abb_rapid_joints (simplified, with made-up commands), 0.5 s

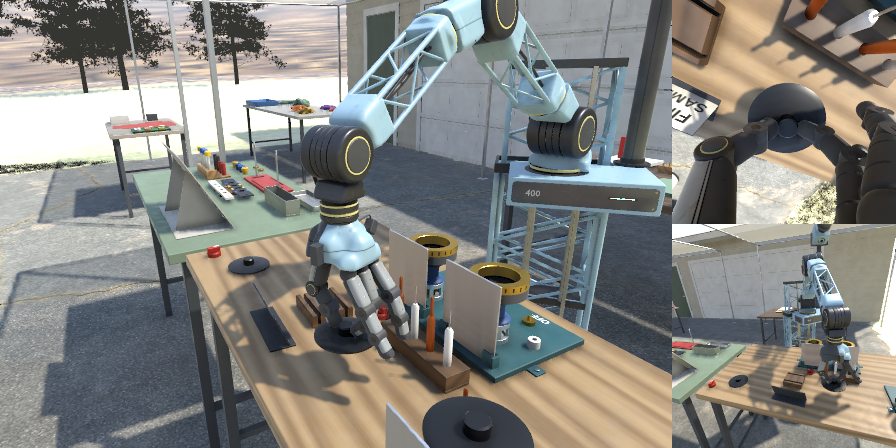R joints 30 52 7 71 -5 57 -95, 812 -354 960, 1 2 -100, 30 95 2, 21, tips 0 -19 175, 30 95 176, 0 26 178, -30 103 174. Torso joints 534. Base. Camera 1430 -121 1362, -88 -34 -33, -36 93 -3
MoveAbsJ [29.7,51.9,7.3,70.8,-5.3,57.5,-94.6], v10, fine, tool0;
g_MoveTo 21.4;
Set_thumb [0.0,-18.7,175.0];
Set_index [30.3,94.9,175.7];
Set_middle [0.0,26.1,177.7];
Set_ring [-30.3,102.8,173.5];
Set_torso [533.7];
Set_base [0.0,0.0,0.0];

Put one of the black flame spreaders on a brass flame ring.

MoveAbsJ [30.7,37.0,13.1,85.8,-7.6,58.1,-88.4], v300, fine, tool0;
g_MoveTo 6.8;
Set_thumb [0.0,-0.4,167.1];
Set_index [30.3,94.9,175.6];
Set_middle [0.0,-5.3,164.9];
Set_ring [-30.3,108.7,169.7];
